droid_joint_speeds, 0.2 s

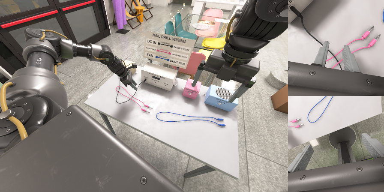R joints 132 -1 -107 95 -67 40 -172, 456 8 1202, 0 0 -100, 0 -100 0, 110. L joints 95 68 -120 100 -37 7 -107, 529 416 925, 33 -37 -87, -76 -65 -1, 32. Torso joints 787. Camera 112 45 1478, 52 37 -77, 58 -81 0

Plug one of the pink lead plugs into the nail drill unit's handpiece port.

[0.04, 0.00, 0.01, -0.03, -0.02, 0.05, -0.03, 0.00, 0.18, -0.38, -0.28, 0.25, 0.02, 0.26, -0.52, 0.71, -0.023]
